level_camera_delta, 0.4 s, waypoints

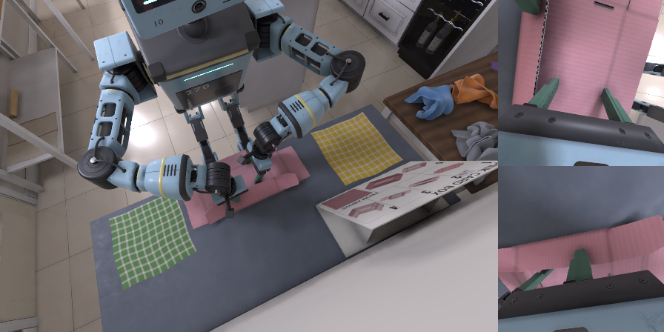R -92 775 262, 14 99 4, -90 14 -40, 0. L -36 801 383, -28 95 -12, -41 0 91, 80. Base. Camera 819, -5 89 45, 100 6 0

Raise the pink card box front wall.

R498512504502500501502 L500508500500500500500
